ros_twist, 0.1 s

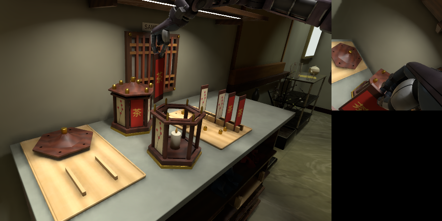R 610 22 376, 6 -7 -100, 100 3 5, 0, tips 13 32 104, 19 45 105, 5 44 105, -8 34 48, -18 34 44. Base. Camera 264 618 446, 42 -82 -37, -88 -48 6

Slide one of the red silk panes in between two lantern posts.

twist: {linear: {x: -0.007, y: -0.003, z: -0.031}, angular: {x: 0.00, y: 0.00, z: 0.00}}
gripper: {position: 0.000}
thumb: {thumb_x: 0.000, thumb_y: 0.000, thumb_z: 0.000}
index: {index_x: 0.000, index_y: 0.000, index_z: 0.000}
middle: {middle_x: 0.000, middle_y: 0.000, middle_z: 0.000}
ring: {ring_x: 0.000, ring_y: 0.000, ring_z: 0.000}
little: {little_x: 0.000, little_y: 0.000, little_z: 0.000}
cmd_vel: {linear: {x: 0.000, y: 0.000}, angular: {z: 0.00}}
